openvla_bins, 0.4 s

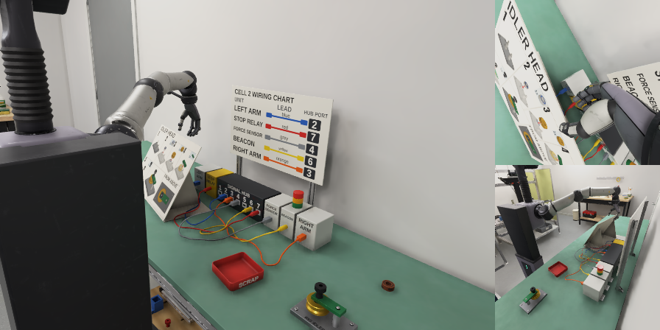R -253 -138 1326, -35 93 -11, 51 29 81, 44, tips 12 11 105, 18 67 105, 3 68 105, -11 68 102. Base. Camera 585, 4 -95 -32

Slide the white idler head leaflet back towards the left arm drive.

131 120 127 128 128 128 139 128 128 128 128 128 128 128 128 128 128 128 128 128 128 128
